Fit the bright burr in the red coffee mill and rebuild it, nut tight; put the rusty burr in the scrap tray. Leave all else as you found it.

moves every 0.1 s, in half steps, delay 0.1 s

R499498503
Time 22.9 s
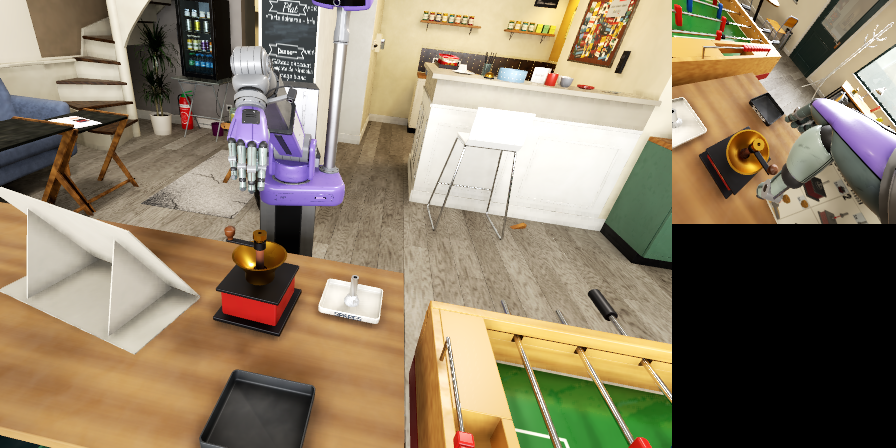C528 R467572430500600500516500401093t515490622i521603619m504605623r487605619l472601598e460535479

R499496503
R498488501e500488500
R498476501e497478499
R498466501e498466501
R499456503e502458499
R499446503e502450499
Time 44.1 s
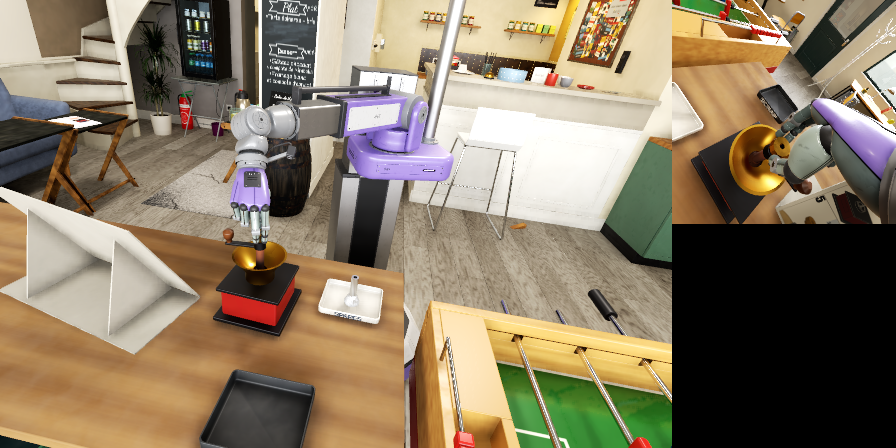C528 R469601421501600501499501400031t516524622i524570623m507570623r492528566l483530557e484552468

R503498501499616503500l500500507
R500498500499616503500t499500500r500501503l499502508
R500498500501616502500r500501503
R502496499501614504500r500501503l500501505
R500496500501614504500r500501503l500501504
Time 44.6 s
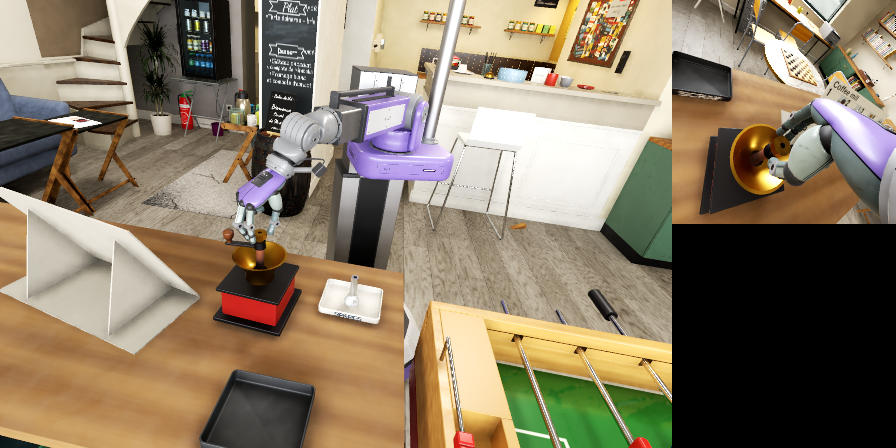C528 R469601421502600500420501440035t515522622i524572623m507572623r492530574l482531567e501552463

R500498500501616504500r500501503l500501502
R500498500503616501500l500501502
R500498500503618501500
R500498500503618501500
R500498500504616499500
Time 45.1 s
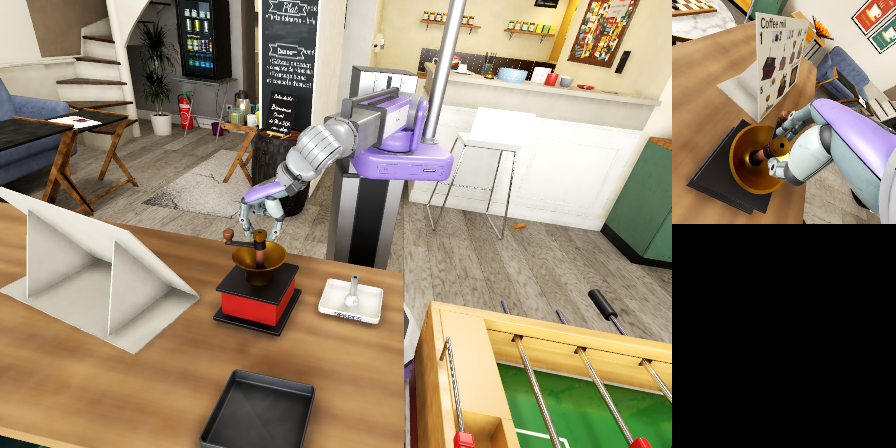C528 R469601421500600498406501535035t515522622i524572623m507572623r492532578l482532570e506551439

R500498500504608499500
R498498501504570499500
R499498503504530499500
hold
hold
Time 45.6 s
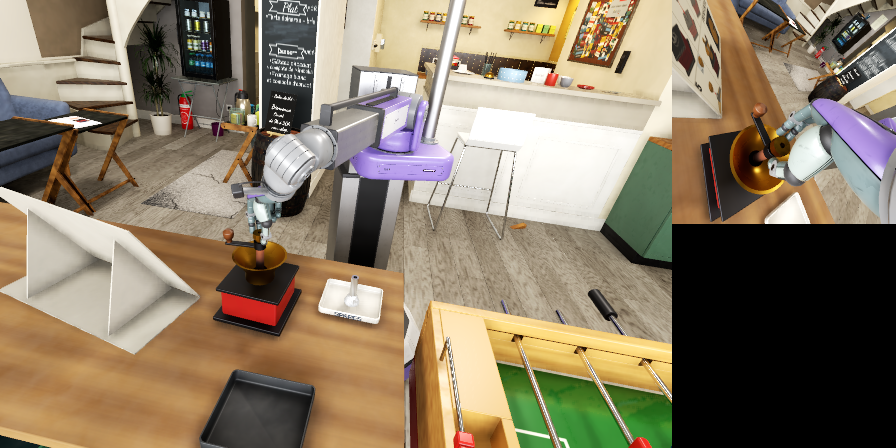C528 R469601421500600500453500588035t515522622i524572623m507572623r492532578l482532570e496551421

R501498502500500500500
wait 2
Rt500503500i500498500m500497500
R500498500500498500500t500505500i500496500m500496500
R500498500500496500500m500496500
R501498502500494500500t500504500i500496500m500496500
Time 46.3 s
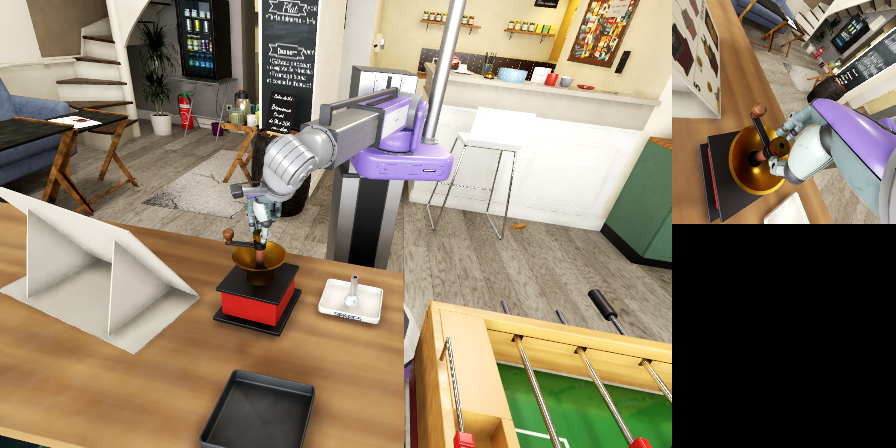C528 R469601421500600500452500588029t515525622i524569623m507569623r492532578l482532570e496551421

R501498502500486500500t500504500i500496500m500496500
R501498502500472500500t500504500i500496500m500501500
R501500502500438500500t500502500i499499500m500499500
R501500502500406500500t501508497i499497499m500495498r500499497l501499498
R501498504500388500500t501514495i499494498m499492497r500499496l502499496
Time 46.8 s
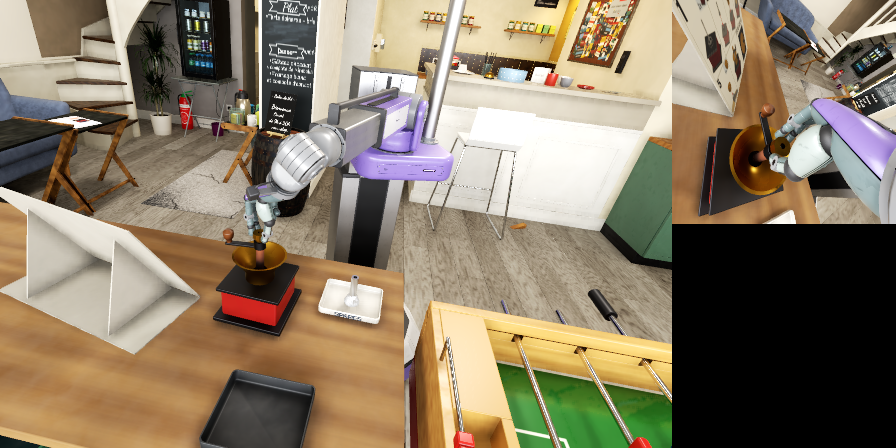C528 R469601421500600501421500561023t516528622i524566623m507567623r492531578l482532570e503552430

R501498504498384501500t500515494i499493498r500499496
R501498504498382501500t499515495i499492499m500492498r500499496l502500496
R501496504498384501500i499493499r500499496l502499496
R499496504498382501500r500499496l501499496
R499498503497384499500r500499496l501499496
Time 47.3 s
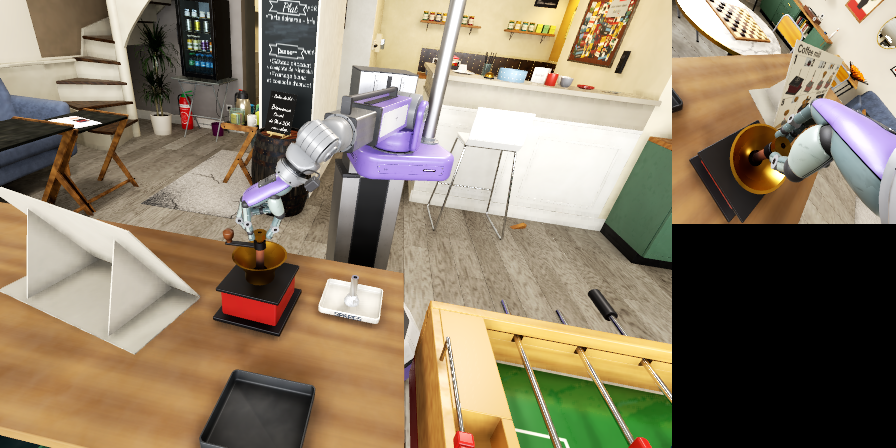C528 R470601421500600502406501465021t516530621i524565623m507566623r492530572l484530563e505551456

R499498503497384499500t499515495r500499496l500500496
R499498503496384499500r500499496
R499498503496384499500r500499496l500500498
R499498503497384499500m499492497r500499496l500500498
R498498501499382498500
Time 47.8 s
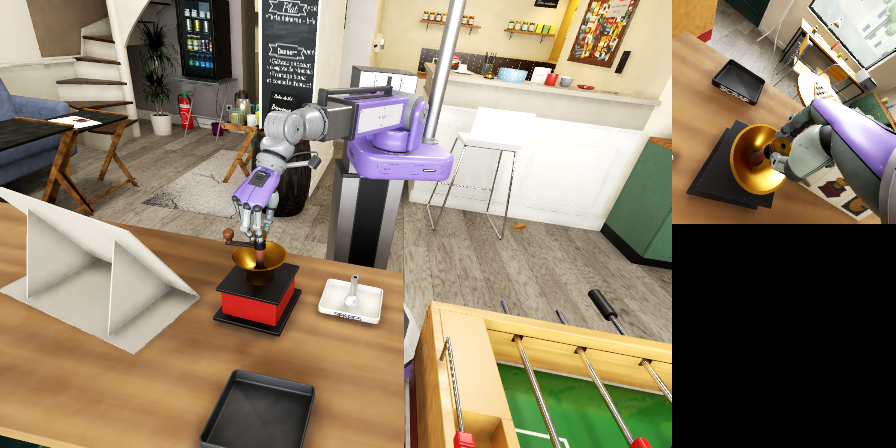C528 R470601421499600501481501402021t515529621i524565623m506566623r492528567l483530558e487552469

R498498501499384496500
R497498499499384496500r500501498l501501500
R497496499499390496500
R499496498499426498500
Rt498515495m500493498r499500498
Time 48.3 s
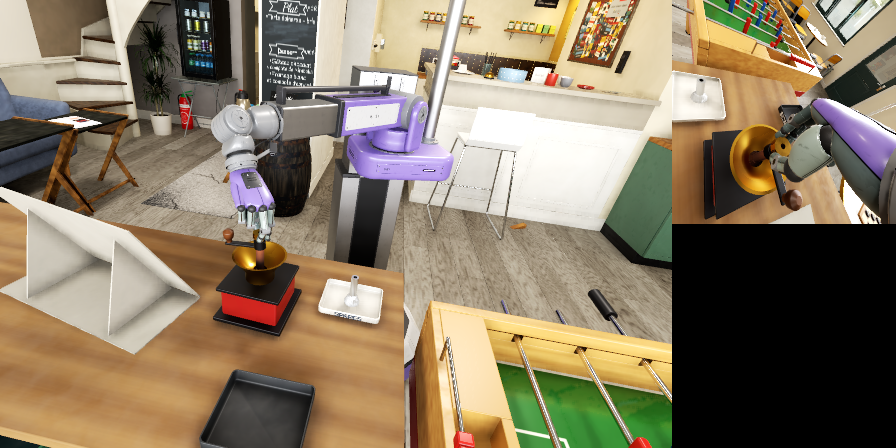C528 R469601421499600500565501424021t516529622i524565623m506566622r492529565l484531557e466551459

R500498500499494498500
hold
R499498498
Rt499508498i500497500m500496499r500500499
R499498498500504500500t501500500i500501500m500499500r501500500l501500500
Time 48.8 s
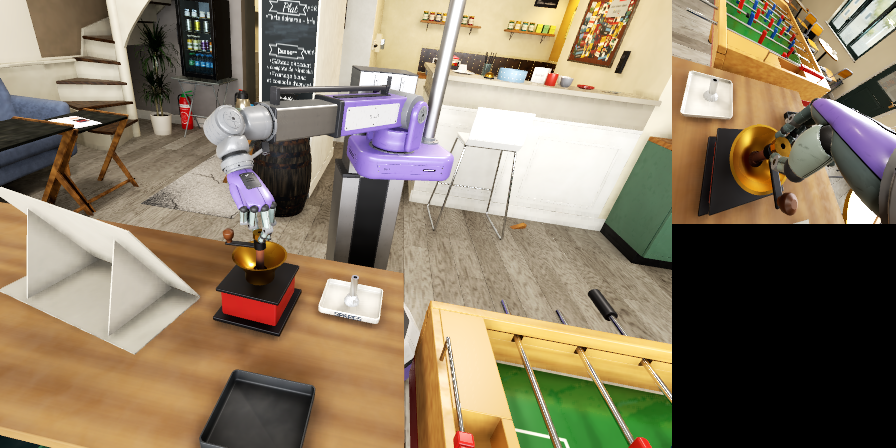C528 R469601421500600500567500426022t516529622i524565623m506566623r492529565l483531557e465552458

R501498497500512500500t500499500m500501500r501500500l501500500
R502498499500526500500r499500500l500500501
R500498500500550500500t499500500i500501500m500501500r499500500l499500500
R501498502500584500500t500500499i500502500m500502500
R503498501500606500500t500496500i500506500m500505500l500500501
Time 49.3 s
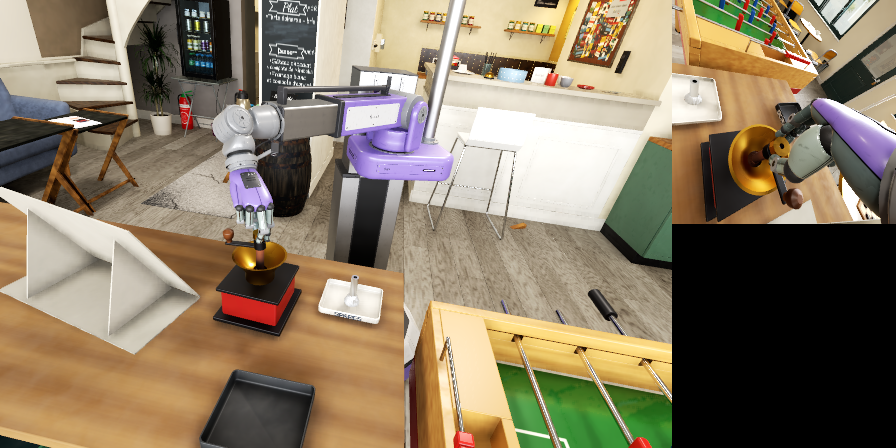C528 R469601421500600500546500411026t515526622i524567623m506567623r492528565l483531556e469551462

R503498503500614500500i500506500r500500504l501500505
R503498501499616503500i500504500r500502509l500500509
R503498501499616503500l500500506
R502498499499616503500r500502506l499501508
R500498500499616503500r499501504l500501507
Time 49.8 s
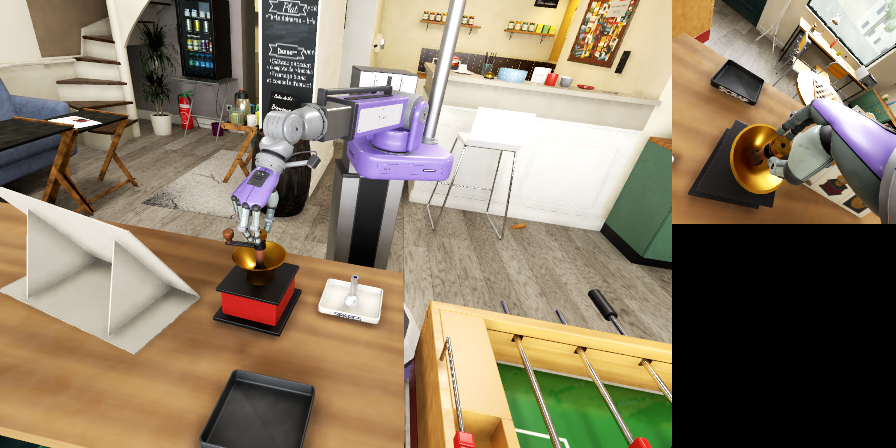C528 R469601421501600501442501418035t515523622i524573623m506572623r492530574l482531565e496552467

R500498500501616502500r499501503
R500496500501616504500
R499496498501616504500
R499498498501616504500l500501501
R500498500503616501500
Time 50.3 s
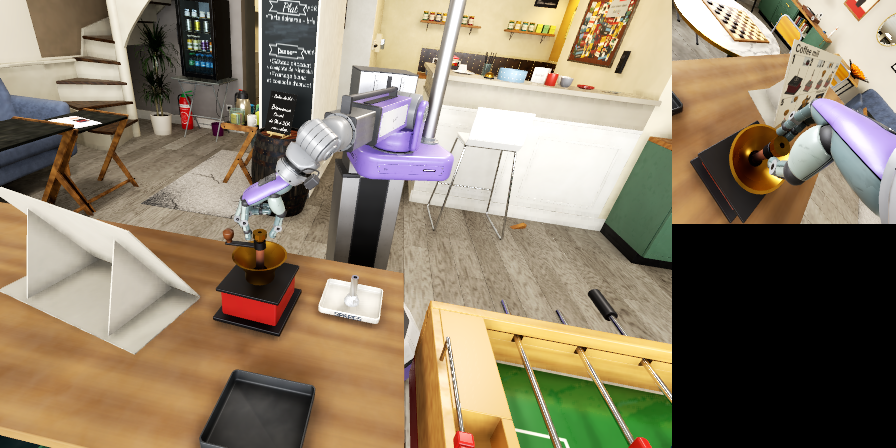C528 R469601421500600499400500505035t515523622i524573623m506572623r491532578l482532570e507551447

R501498502502616499500
R500498500502618499500
R500498500504618499500
R500498500504592499500
R499498503504548499500
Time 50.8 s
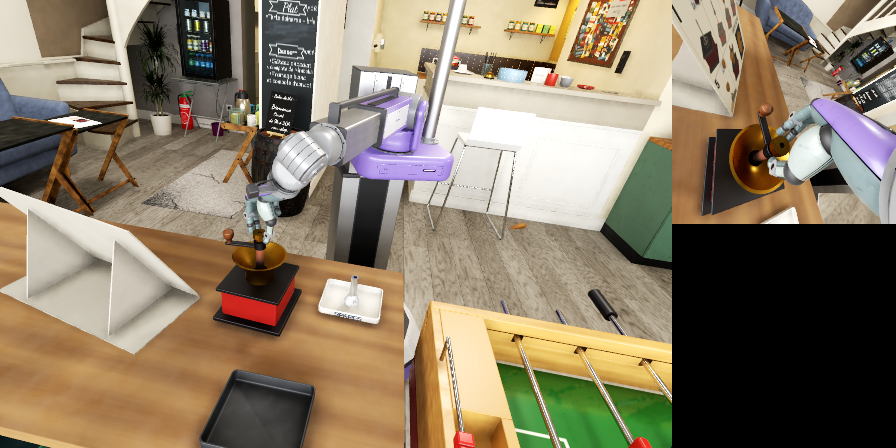C528 R469601421500600499443501582035t515523622i524573623m506572623r491532578l482532570e500551426

hold
R501498502
hold
Rt500502500i500498500m500498500
Rt500505500i500495500m500495500
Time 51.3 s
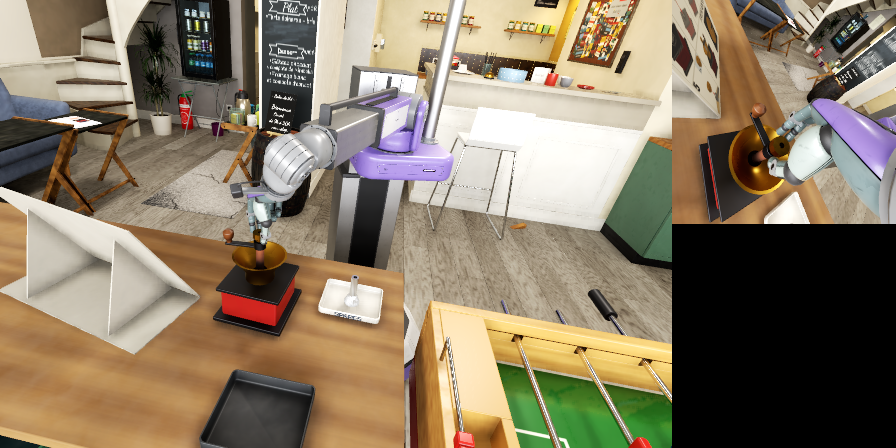C528 R469601421500600500453500588035t515523622i524572623m506572623r491532578l482532570e496551421

R501498502500498500500m500495500
R501498502500496500500t499505500i500495500m500495500
R501498502500494500500t499504500i500495500m500496500
R501498502500486500500t500502499i499498499m500498499
R501498502500472500500t501508497i499496499m500495498r500499497l501500499
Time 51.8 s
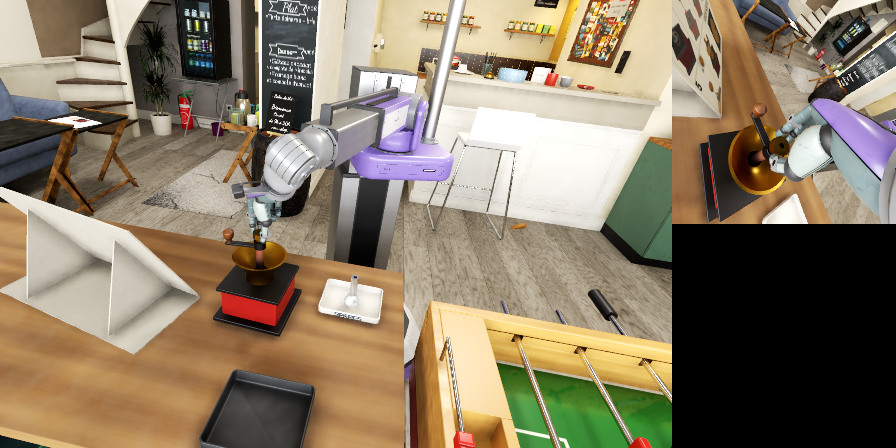C528 R469601421500600500450500587024t515528622i524567623m506567624r491532578l482532570e496551422

R501500502500438500500t501514495i499494498m500493497r501499496l502499496
R501498502498406501500
R501498502498388501500t500510497i499495499m500494498r500499496l502499496
R501498502498384501500t500512496i499495499r500499496l501499496
R501498502498384501500t500513496i499494499m500493497r500499496l501499496
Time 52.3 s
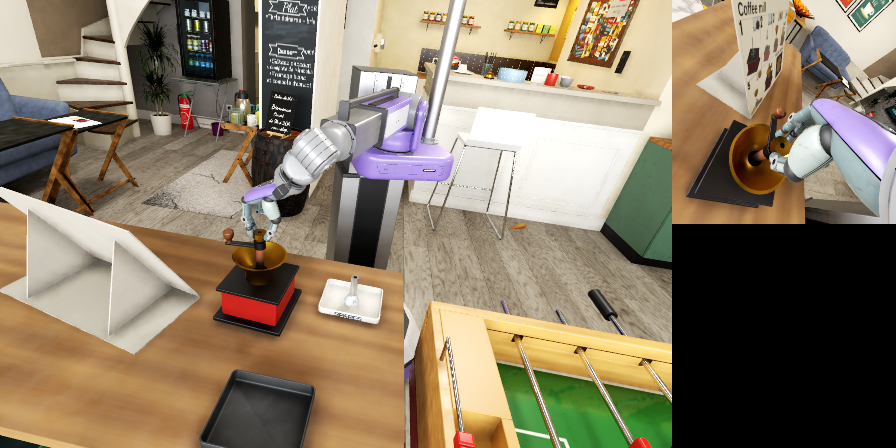C528 R469601421501600501403501525022t516529621i523566623m506566623r492530573l483531564e507551440

R501498502498384501500t500514495m500492497r500499496l501500496
R501498502498382501500r500499496l501500497
R501498502498382501500i499493499r500499496l501500497
R501498502497384499500t499513496r500499496l500500498
R500498500497386499500
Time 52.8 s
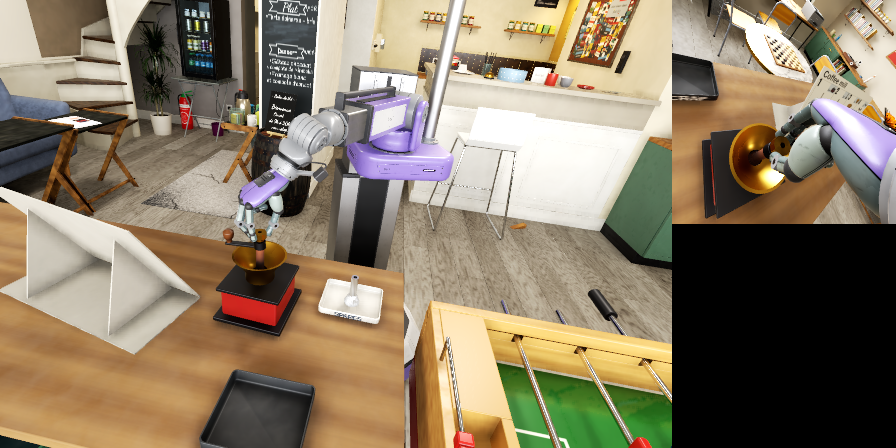C528 R469601421500600502429501430021t516530621i524566623m506566623r492529568l484530559e500551464

R500498500497386499500r500500496l500501499
R500498500497384497500
R500498500497382497500
R500498500497384497500r500500497
R500498500499384496500
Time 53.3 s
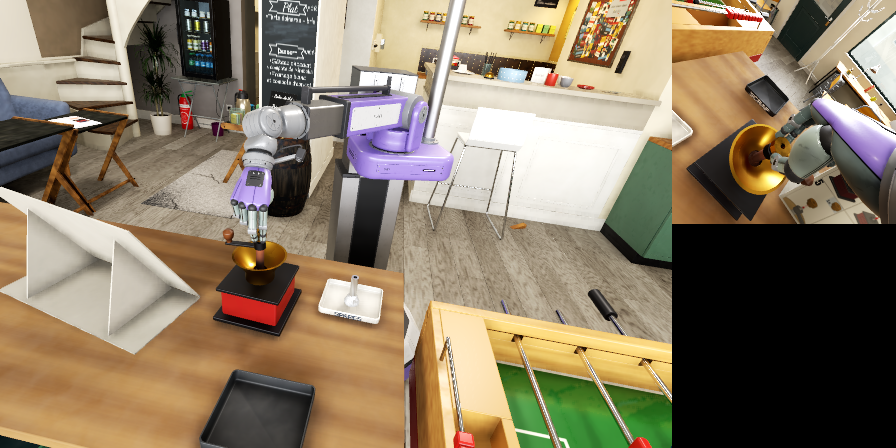C528 R469601421499600501521501402022t515529621i523565623m506566622r492529565l483531557e477551466

R500498500499390496500
R500498500499428498500
R500498500499470498500
hold
Rt500512496i500496499m499494498
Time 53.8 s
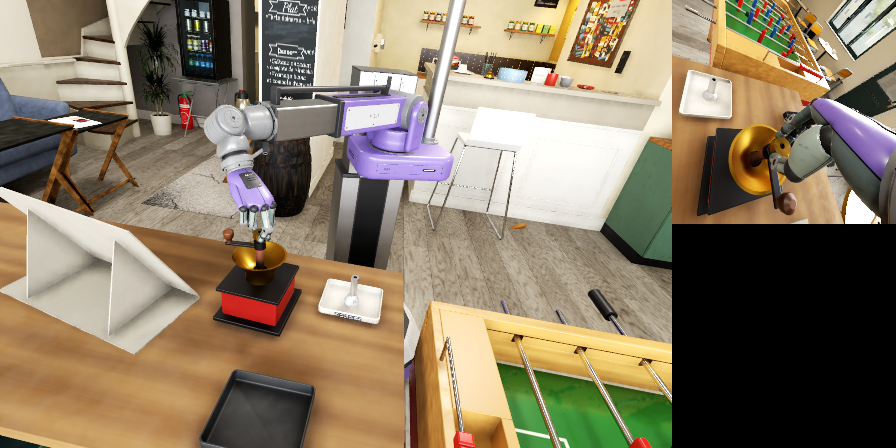C528 R469601421500600499567500426022t516529622i523565623m506566622r492528564l483531557e465551458

Rt499510497i500497499m500496499
Rt500505499i500499500m500498500r500500499l501500500
R503498501502502499500t500501500i499500500m501500500r500500501l500500501
R503498501500512500500t500499500r499500500l500500501
R502498499500526500500i499500500m500500499r500500499l500500501
R501498502500550500500t500499500i500501500m500501500r500500499l501500500
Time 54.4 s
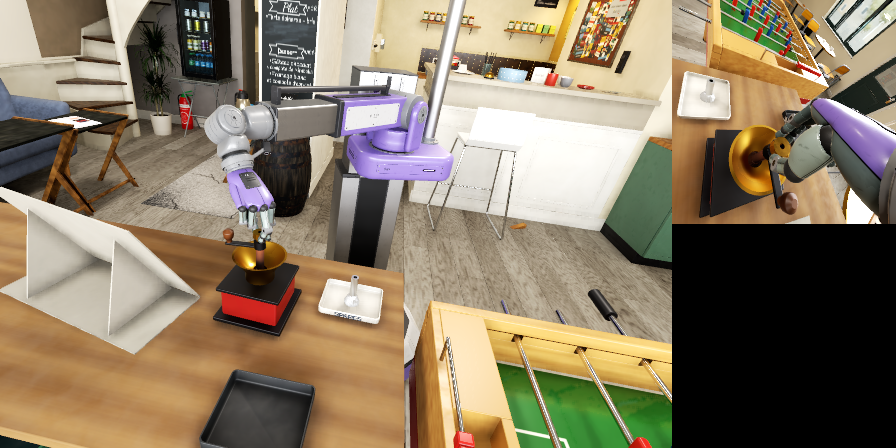C528 R469601421500600500562500422025t515527622i523566623m507567623r492528565l483531557e465551459

R501500502500582500500i500502500m500501500
R503500501500604500500t500496500i500505500m500505500
R503498501501614502500
R503496501499616503500i500503500m500503500
R503496501499614503500t500499500r500500503l499501504
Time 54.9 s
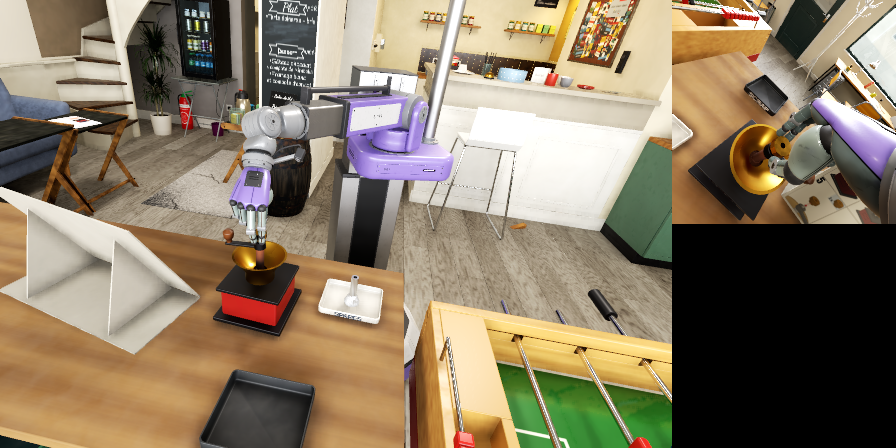C528 R469601421501600501488501401033t515523622i523571623m507572623r492528565l483531557e481551468

R502498499499616503500i500501500r500499505l499500505
R502498499499614504500r499502509l499500509
R502498499501616504500r499502507l500501507
R500498500501616504500m500501500r499503507l500501507
R497498499501616504500r500501503l500501505
